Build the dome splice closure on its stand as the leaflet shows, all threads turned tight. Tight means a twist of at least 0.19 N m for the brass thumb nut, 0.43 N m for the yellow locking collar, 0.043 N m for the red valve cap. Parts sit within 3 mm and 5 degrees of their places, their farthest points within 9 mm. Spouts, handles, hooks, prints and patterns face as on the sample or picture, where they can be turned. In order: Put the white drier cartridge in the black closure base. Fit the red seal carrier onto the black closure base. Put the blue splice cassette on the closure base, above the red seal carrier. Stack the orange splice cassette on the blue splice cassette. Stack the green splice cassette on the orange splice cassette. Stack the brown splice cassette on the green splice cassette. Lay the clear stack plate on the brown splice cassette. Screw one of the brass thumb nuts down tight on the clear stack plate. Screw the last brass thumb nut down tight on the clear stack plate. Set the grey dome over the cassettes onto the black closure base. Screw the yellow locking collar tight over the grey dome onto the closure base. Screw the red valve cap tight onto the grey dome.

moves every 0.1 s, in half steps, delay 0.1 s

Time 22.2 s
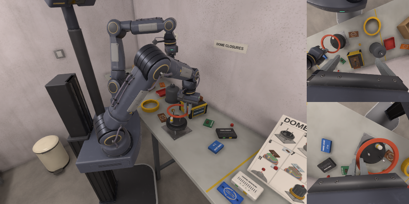C533 R540636422500600500413501550011e497541366 L520584474500600500490500600110e444528491

R496564502
R498548498
R498526498
R498508498500500500500
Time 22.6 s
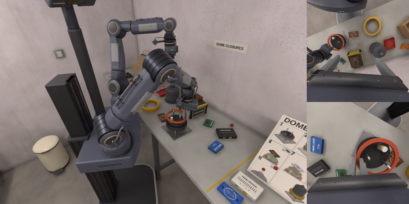C533 R539648424500600500413500549011e502546370 L520584474500600500490500600110e443528491

R498502498
hold
hold
R500502498
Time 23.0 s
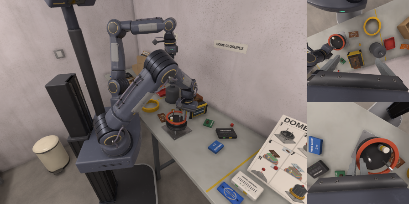C533 R539650424500600500413500549011e503546370 L520584474500600500490500600110e443528491

R500506496500500502500
R500508496
R498510498
R498510498
